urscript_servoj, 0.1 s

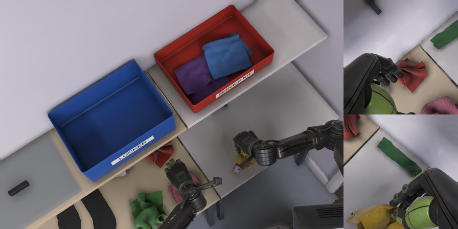R joints 54 25 -63 118 28 -103 70, 450 -59 182, -3 0 -100, 100 -3 -3, 0, tips 16 37 125, 25 51 126, 5 51 127, -13 47 121, -27 49 109. L joints 89 52 -111 120 26 -59 87, 509 174 171, 21 -2 -98, -97 10 -21, 63, tips 15 -8 124, 21 -85 125, 4 -85 125, -13 -86 121, -28 -88 109. Torso joints 467. Base. Camera 50 321 1932, 36 -13 -92, -55 -83 -10
servoj([0.9363, 0.4428, -1.0968, 2.0651, 0.4893, -1.8008, 1.2205]) # right
rq_move(255) # right
set_thumb([0.016, 0.037, 0.125]) # right
set_index([0.025, 0.051, 0.126]) # right
set_middle([0.005, 0.051, 0.127]) # right
set_ring([-0.013, 0.047, 0.121]) # right
set_little([-0.027, 0.049, 0.109]) # right
servoj([1.5600, 0.8994, -1.9299, 2.0878, 0.4570, -1.0293, 1.5257]) # left
rq_move(88) # left
set_thumb([0.015, -0.008, 0.124]) # left
set_index([0.021, -0.085, 0.125]) # left
set_middle([0.004, -0.085, 0.125]) # left
set_ring([-0.013, -0.086, 0.121]) # left
set_little([-0.028, -0.088, 0.109]) # left
set_torso([0.467])
set_base([0.000, 0.000, 0.0000])

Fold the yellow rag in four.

servoj([0.9281, 0.4423, -1.0932, 2.0515, 0.5009, -1.7946, 1.2153]) # right
set_thumb([0.019, 0.068, 0.110]) # right
set_index([0.019, 0.035, 0.118]) # right
set_middle([0.005, 0.039, 0.121]) # right
set_ring([-0.013, 0.048, 0.122]) # right
set_index([0.021, -0.086, 0.125]) # left
set_little([-0.027, -0.088, 0.109]) # left
